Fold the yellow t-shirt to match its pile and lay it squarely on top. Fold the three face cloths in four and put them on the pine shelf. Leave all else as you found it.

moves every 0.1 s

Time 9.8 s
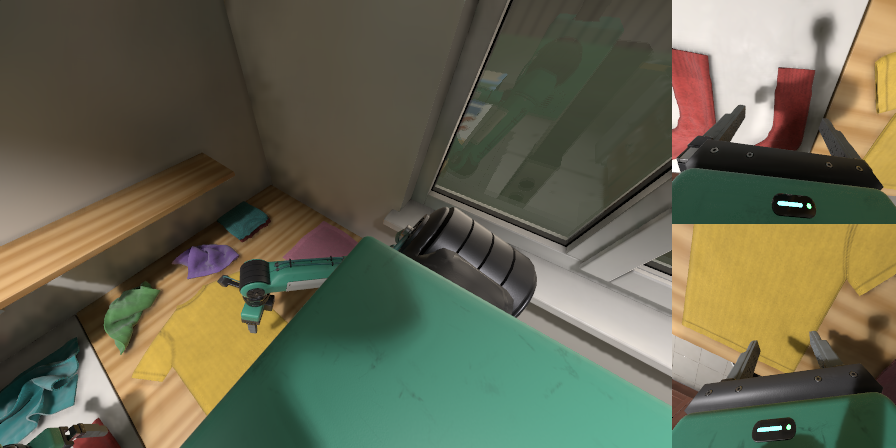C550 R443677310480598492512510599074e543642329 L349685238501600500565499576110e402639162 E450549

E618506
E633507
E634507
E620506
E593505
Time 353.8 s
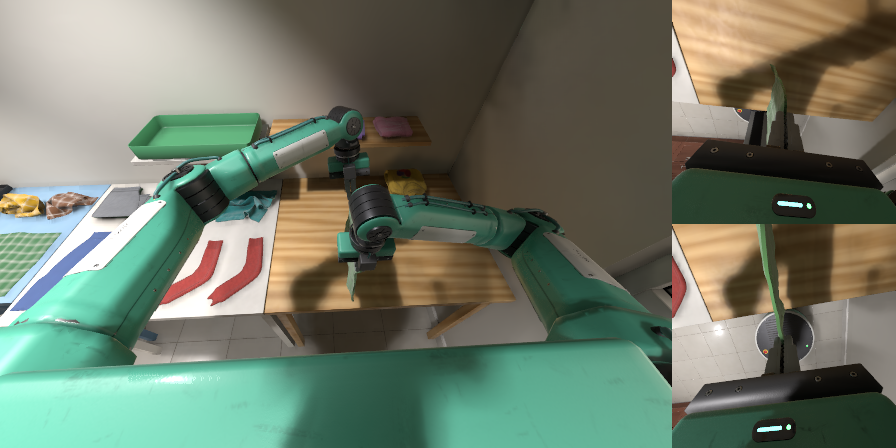C553 R513623312499600507600500505002e599597317 L510622370512597479599489506002e428577327 E497552

hold
hold
hold
hold
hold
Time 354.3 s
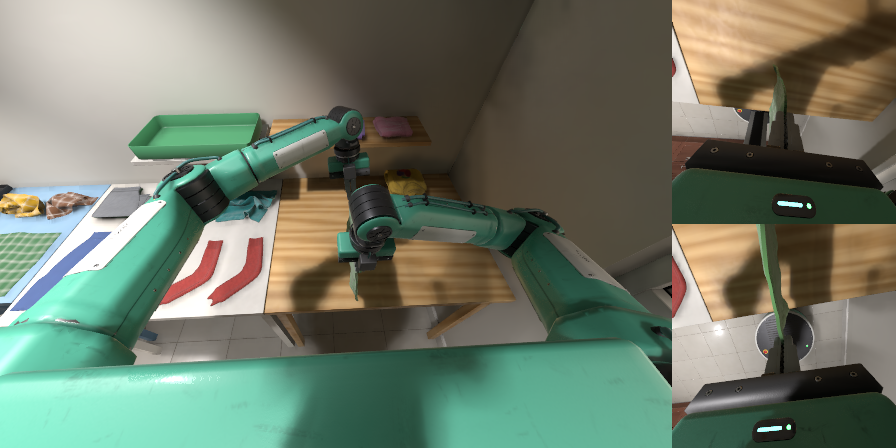C553 R513623312499600507600500505002e599597317 L510622370512597479599489506002e428577327 E497552

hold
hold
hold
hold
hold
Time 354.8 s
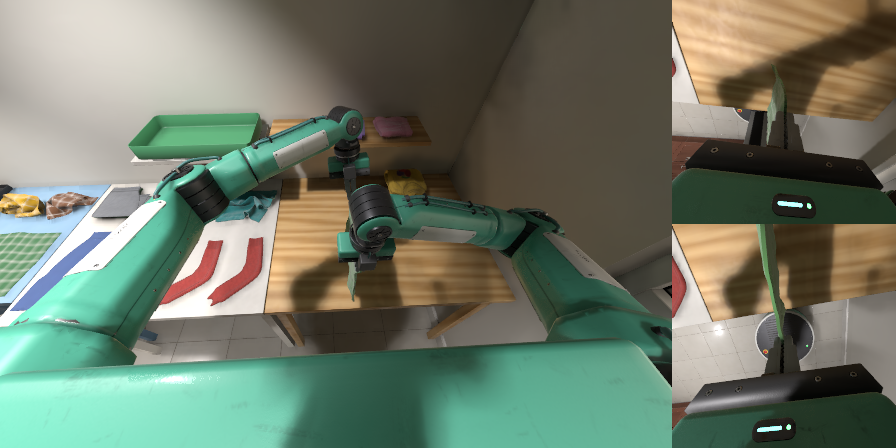C553 R513623312499600507600500505002e599597317 L510622370512597479599489506002e428577327 E497552

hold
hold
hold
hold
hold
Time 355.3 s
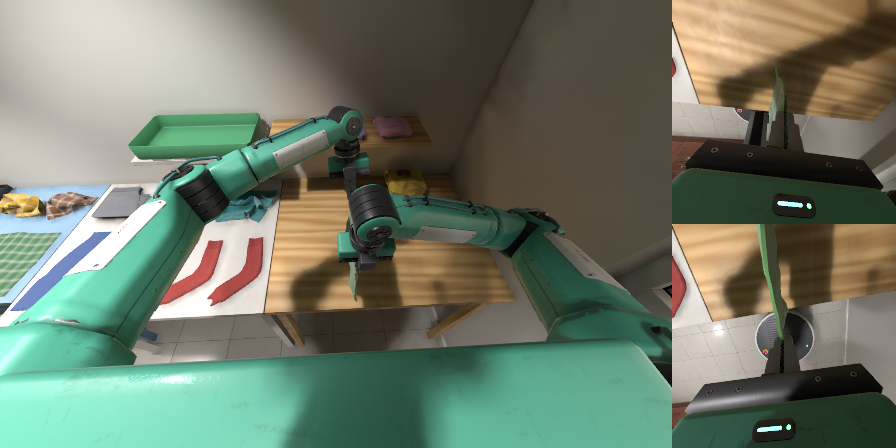C553 R513623312499600507600500505002e599597317 L510622370512597479599489506002e428577327 E497552

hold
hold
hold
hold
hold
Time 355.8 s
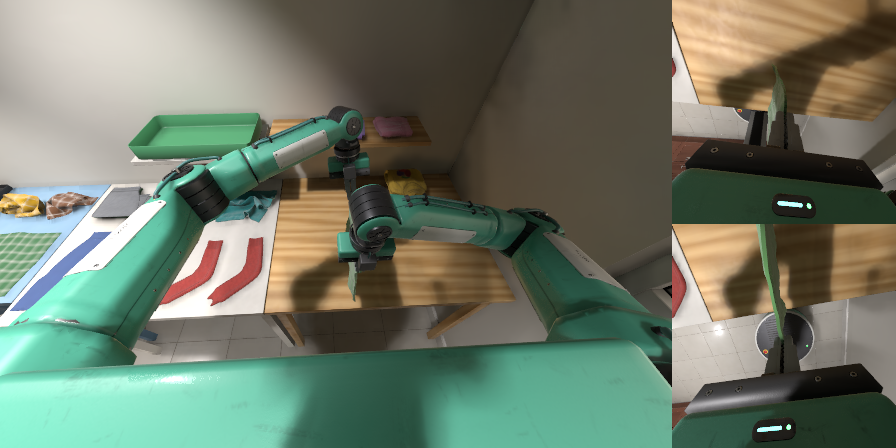C553 R513623312499600507600500505002e599597317 L510622370512597479599489506002e428577327 E497552

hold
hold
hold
R498503494502501500500e502495502 L498504493
R497509489503501500500e502490504 L497510487
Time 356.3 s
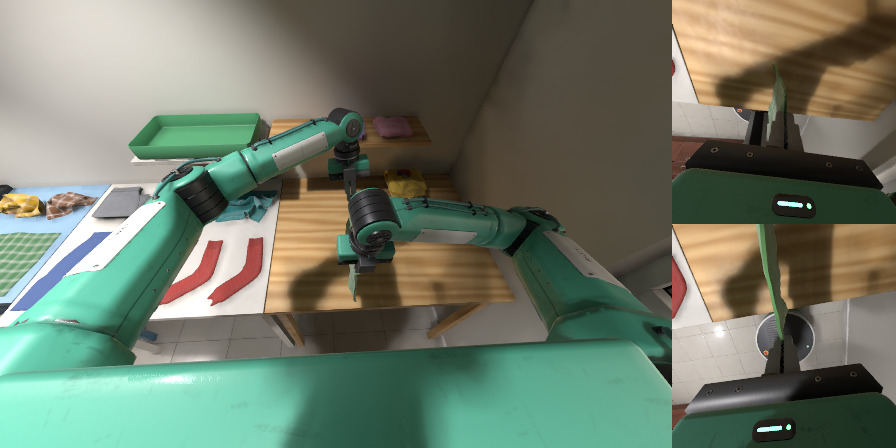C553 R512623311499600508600500505002e599597317 L510623369512597479599489506002e427578326 E497552

R495515485504500500500e500490505 L494515484
R491518485505500500500e494491507 L490518484
R486519489504500499500e487492510 L486520489
R482519495501500498500e480490512 L482520494499500500500
R478519497500500497500e476486516 L478518497
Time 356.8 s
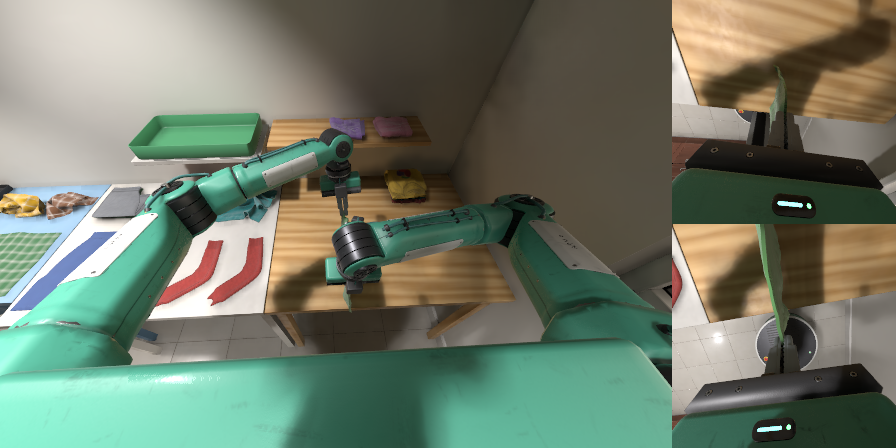C553 R506634306501599514600498505002e594592322 L503634363512597478599489506002e419584324 E497552

R475518497500501497500e470490515 L474518498
R473518497500501497500 L472518497
R472518496500500497500 L472518496
R473518496500500498500 L473518497
R475518498501500498500 L475518498
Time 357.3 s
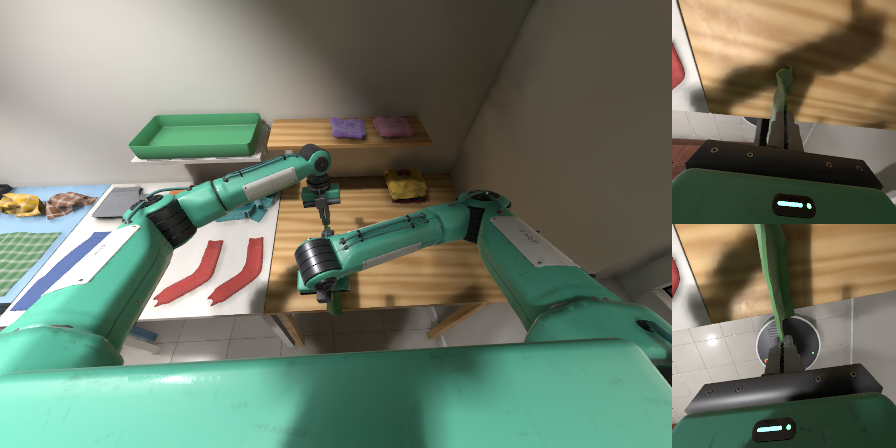C553 R492645305506599514600493504002e577593326 L489644362512597478599489506002e408589319 E497552

R476518499501500498500 L476518498
R476518498500500498500 L476518499
R477518498500501498500 L476518499500500499500
R477519499500501498500 L476519499
R477519499500500498500e474506497 L477518499501500499500
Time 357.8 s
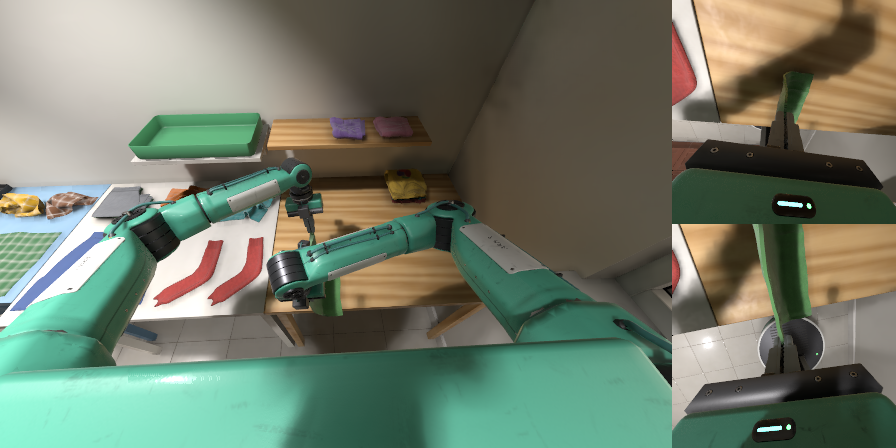C553 R480654305510599514599489503002e562599325 L477654362513597478599488507002e399594314 E497552

R477519499501500498500e474505497 L477519499
R477519499501500498500 L477519499501500499500
R478519499500500498500 L478520499
R478520499500500498500 L478520499500500498500e489505492
R479520499501500498500 L479520499500500497500
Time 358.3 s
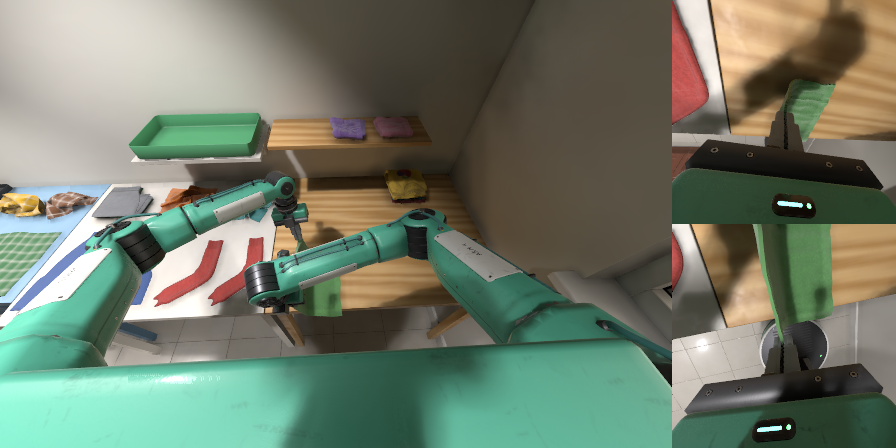C553 R468665305514598514599485504002e548603322 L465665362515596478599486507002e391598308 E497552

R479521499501500498500 L479521500500500497500
R479521499500501497500 L480521499500500497500
R480521500500501497500 L480521500501500498500
R481521499500500498500 L480521499501500498500
R481522499 L481522499
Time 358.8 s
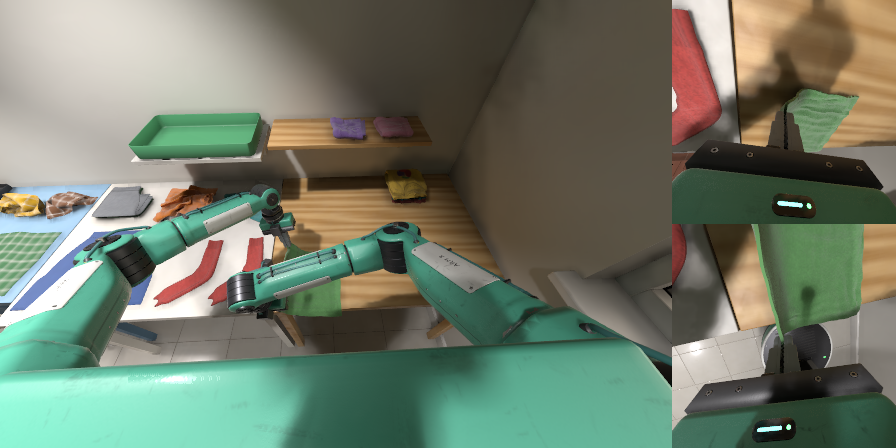C553 R455678305519597514598480503002e535608316 L452678362521595478598480507002e386602303 E497552

R482522499501500499500 L482522499500500499500
R484521500 L484521500
R486518500 L486519499
R490514500 L490515499501500500500
R493510499 L493510499
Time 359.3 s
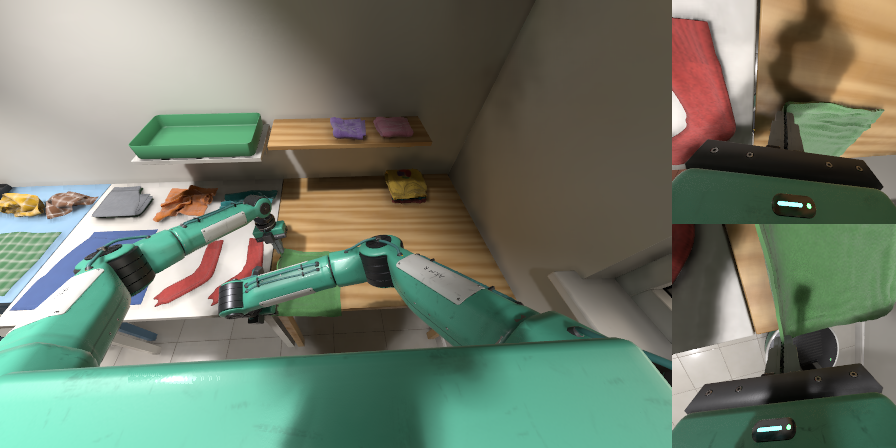C553 R448689305520597515598479503002e526612310 L445689362521595479598480507002e385606299 E497552

R497505499 L497504499
hold
L501499500
hold
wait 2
R502499499 L502498499
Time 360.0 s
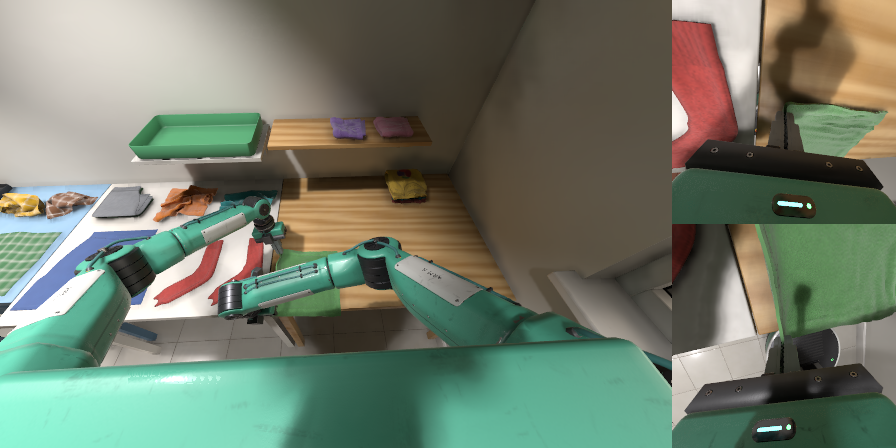C553 R447690305520597515598479503002e524613309 L444690362521595479598480507002e385606299 E497552

R503499499 L503498499
hold
hold
hold
R503493499500500501500 L502493499500500501500
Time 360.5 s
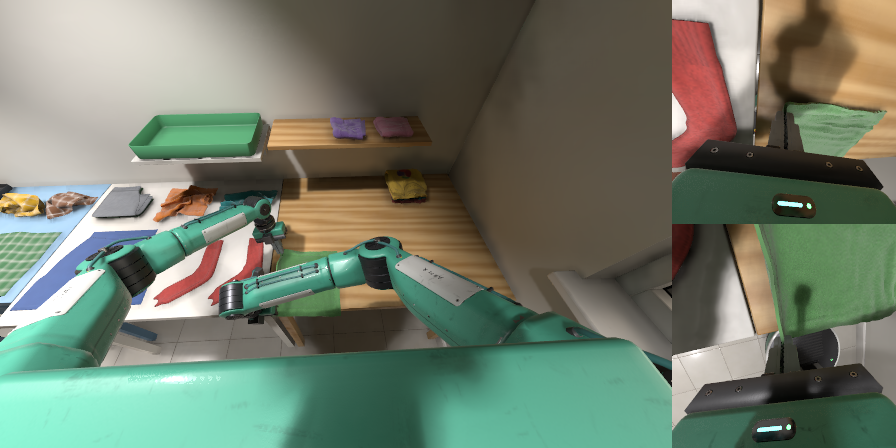C553 R447690305520597515598479503002e525613309 L444690362521595479598480507002e385606299 E497552

R505486499500500503500 L505487499500501503500e502492507
R509480500499500505500 L509480499501501505500
R512477499499499506500 L511477500501501506500
R514477499499499506500 L513476500500501506500
R514479499499500506500 L515478499500501506500
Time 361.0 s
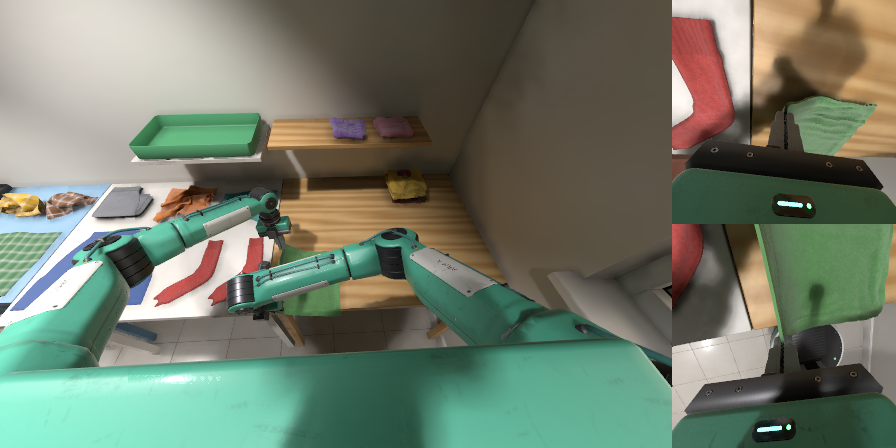C553 R451681305512598514599487504002e535611315 L448681362514597479599487506002e386601303 E497552

R516482499499500507500 L516481499501500507500
R518484499499499508500 L518483499501500506500
R522485500499499508500 L521484500501501506500
R524486500499500508500 L523485500501501506500
R525487500499500509500e541496506 L525487500501501506500e522493516
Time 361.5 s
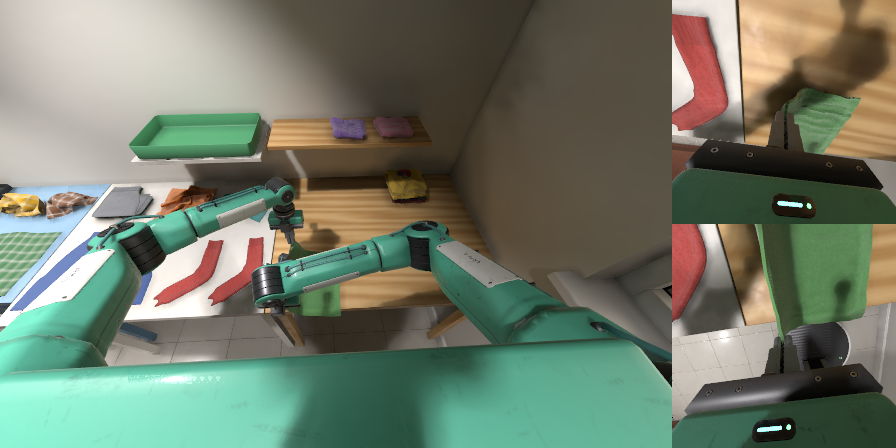C553 R462671306497599513600503505002e553610319 L459671362502598481600499505002e392598309 E497552

R526489500499500509500e543495504 L526489500500501506500
R525493500499499509500e543498500 L526493500500501506500
R524498499499499509500e543501496 L525496500501500505500
R524503499499500509500e542502493 L524501499501500505500
R524506500499500509500 L524506500501501504500
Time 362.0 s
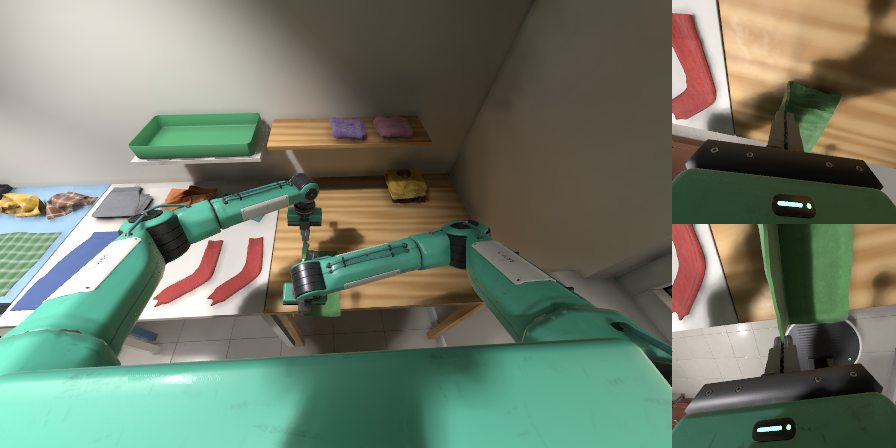C553 R474669306480597511598519506002e575609318 L472669363492598481599509504002e405596315 E497552

R524510500499499508500 L524511500501501504500
R523513500499499508500 L523513500502500504500
R522516499499499509500 L522515499502500504500
R520516499500500509500 L520516499501501504500
R518517499500500508500e531501484 L519516499501501504500
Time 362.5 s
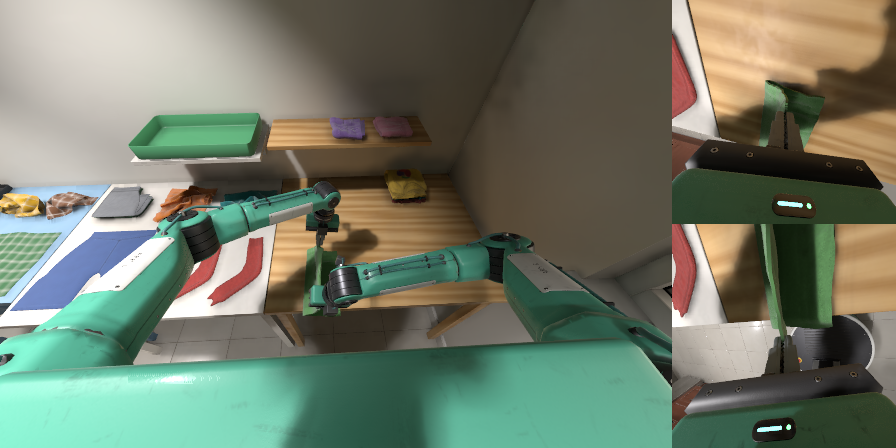C553 R486676306465593509594534506002e596611310 L484676363485597483599516503002e420600318 E497552

R517517499499500507500 L517516500501500504500
R516518500499499507500 L515518500501500503500
R514519500500499507500 L513519500501501503500
R512520499500500507500 L511520499501501503500
R509518499499500506500 L510518499501500503500
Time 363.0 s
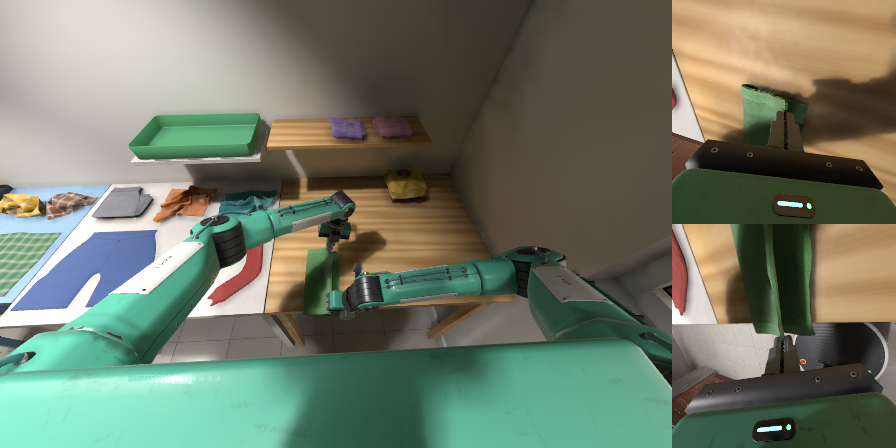C553 R494687306454588508589546507002e608613301 L492687363479596484597522503002e434604317 E497552

R507515499499500504500 L507514499501500502500
R504510499500500503500 L504510499
R501506499 L501505499
hold
R499499499 L499499499
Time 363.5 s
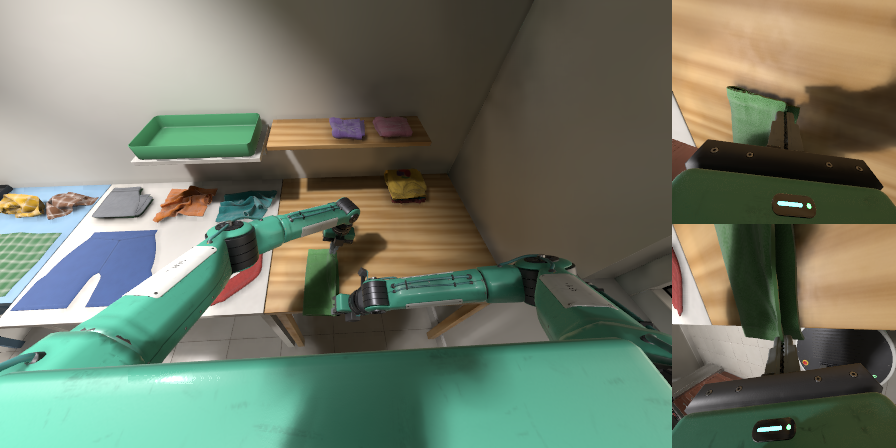C553 R497692307450586508586550507002e611614298 L494692363477596485597524503002e439606316 E497552

L499499499500500501500
hold
hold
hold
hold
R498499499 L497499499
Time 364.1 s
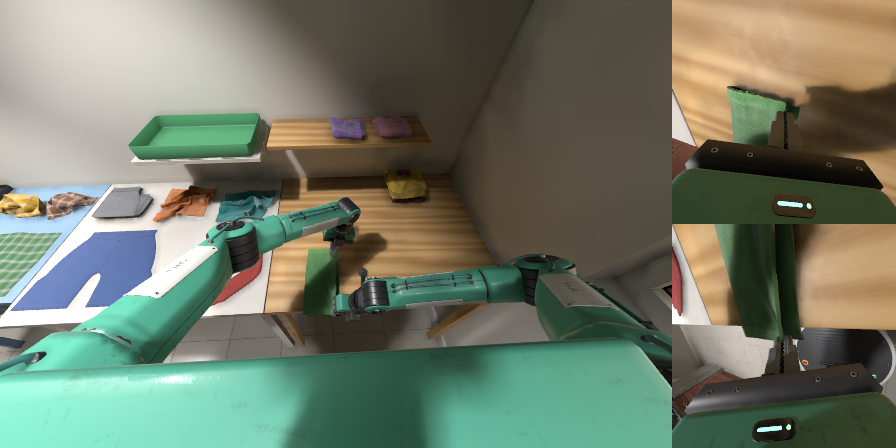C553 R497692307450586508586550507002e611614298 L494692363476596485597524503002e440606316 E497552

R497499499
R497499499 L497499499
hold
hold
hold
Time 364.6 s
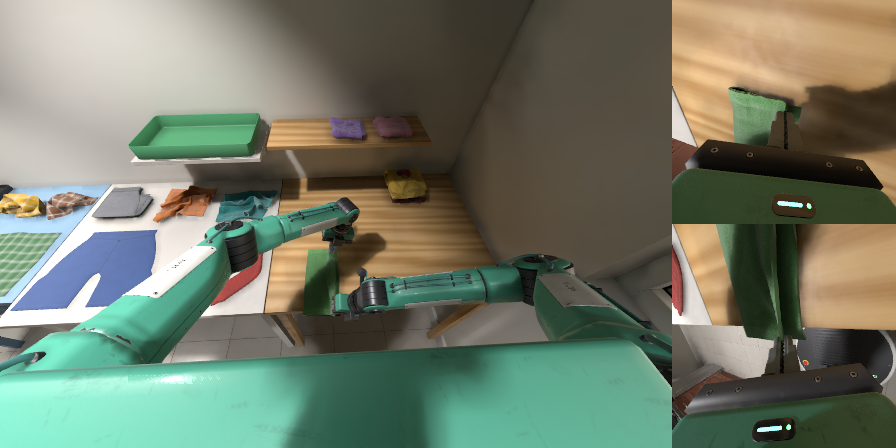C553 R496692307450586508586550507002e611614298 L493692363476596485597524503002e439606316 E497552

R500500498 L500499497
R500500496e500497503 L500500496
R501500496e500497502 L499500496
R501499496500500500510 L499499497500500500510
R501499497500500500507 L499498497500500500507
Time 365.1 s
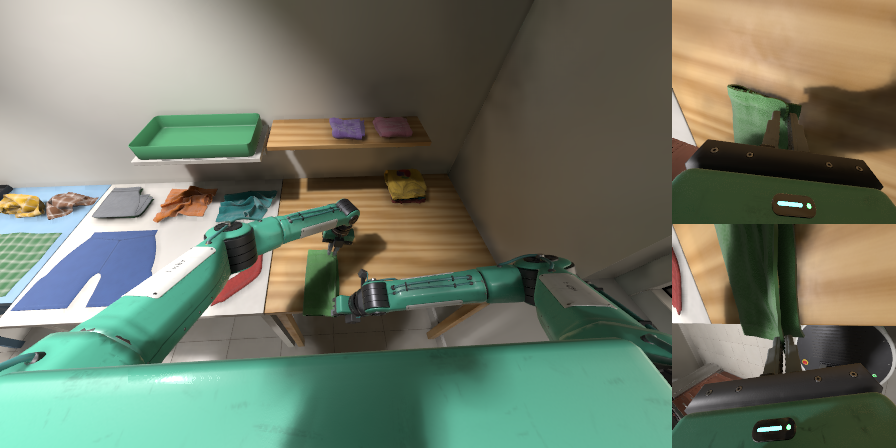C553 R497692305450586508586550507012e611614298 L493692362476596485597524503012e439606315 E497552

R500498498500500500511 L500498498500500500504
R500497500 L500497499
R500497500500500500504 L501496499500500500504
L501497499
R502499499 L502498499
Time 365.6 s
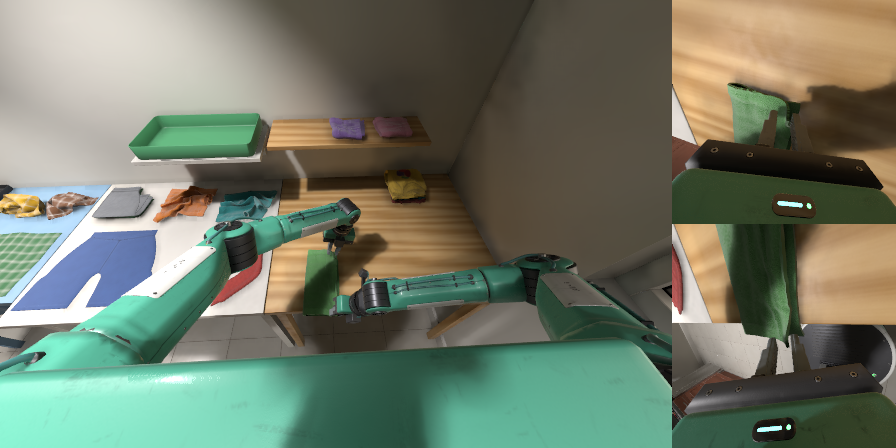C553 R497691305450586508586550507020e612613298 L494691362476596484597524503020e439606315 E497552

R505499499 L503499499
R507500499 L506499499
R508500500 L508500499e511497501
R508500500 L508500499
R507500499 L507500499
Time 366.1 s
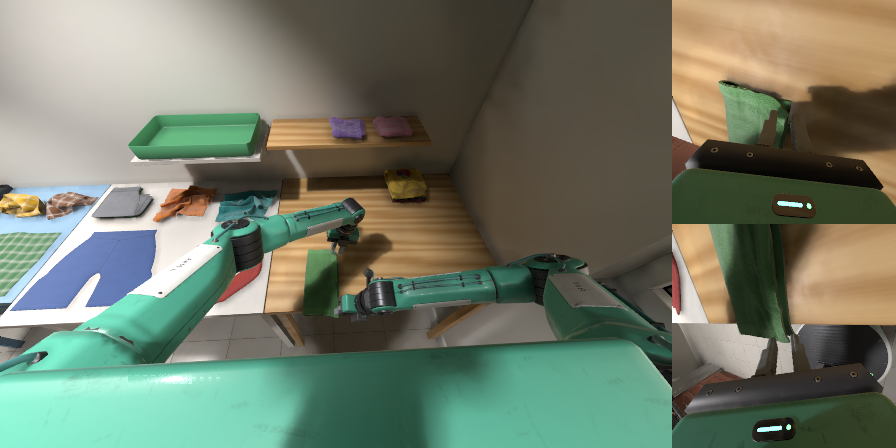C553 R501691306450586508586550506020e615611297 L498691362476596485597525503020e443605316 E497552

R505500499 L505500499
R502500499
hold
hold
R505489498500500500507 L503489499501500500507
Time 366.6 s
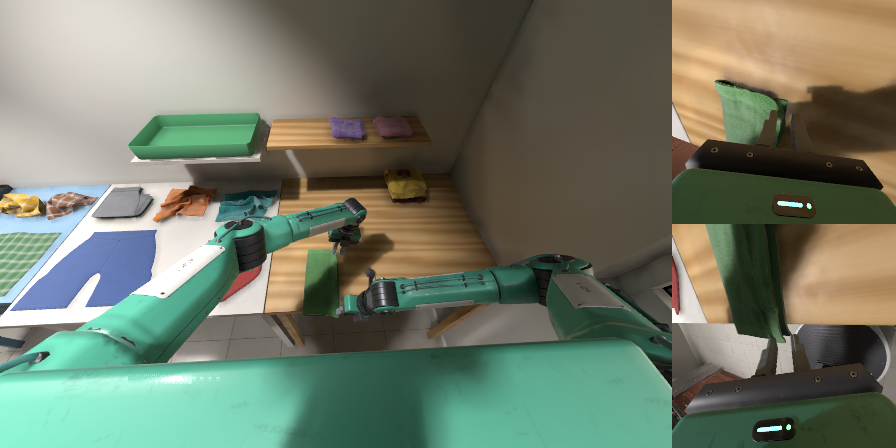C553 R503691305450586507586550507020e616611296 L499691362476596485597525503022e444605316 E497552

R510479497501499500512 L506479500501500499510
R509478496505498498500 L505473500501500498500
R504484495508496496503e503494502 L500472499502500497500
R500490494511494495500e497499503 L493473498503500496500
R497493493513493494500 L488476498502500496500
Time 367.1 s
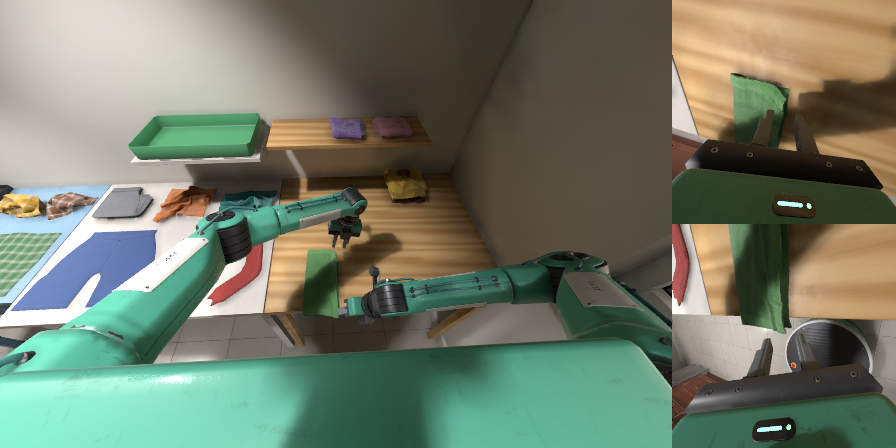C553 R506683304454587516588543519035e620607296 L499678362481597488598520504030e436601318 E497552

R495494492514492494500 L484478498502500496500
R495495492514492494505 L482479498503500496500
R495496492515493494500 L478480497503500495500e464492500
R495496492515493494503 L476482497503500495500e464492498
R494496493514493494500 L473484497503500495500e463493496
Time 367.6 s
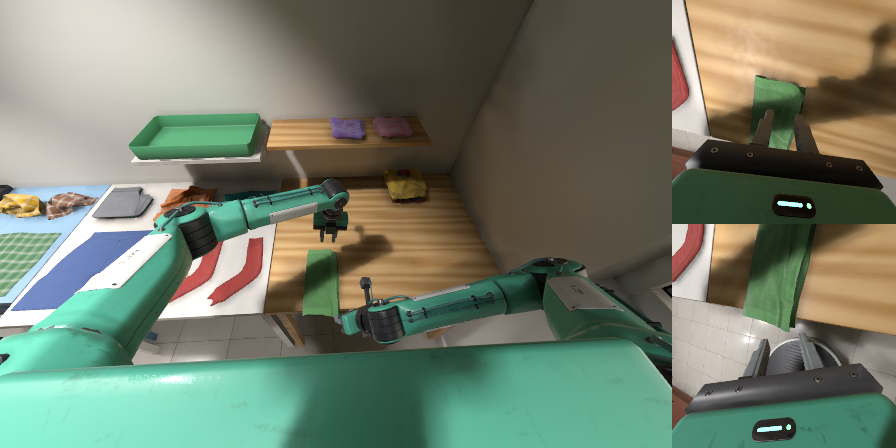C553 R504680300460586533588525541043e615613295 L489668362489599494599511504030e417597319 E497552

R494497493514493494503 L473485496502500496500
R493497493514493494500 L472486496502500496500
R494498493514493494503e484509504 L473487496503500496500
R494498494514493494500 L473489496503500495500
R494499495514493493500 L474489496502500495500
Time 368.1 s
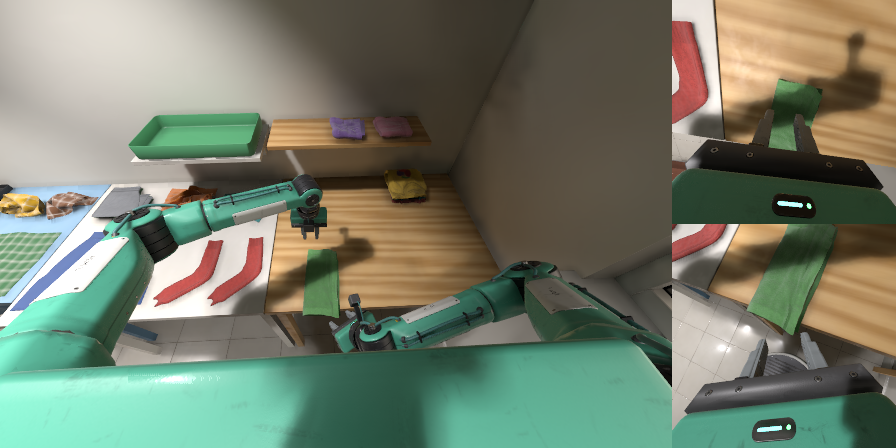C553 R501679297464580548583505555049e608618296 L476661360497600499600503505030e398594314 E497552

R494500495513493492500 L475490496502500496500
R495500495513493491504 L477491496501500497500
R495500496512494489500 L478491496501500498500
R495501497511494488500e476506508 L479491496500500498500
R495502497510494488500e475505509 L478491495500500498500
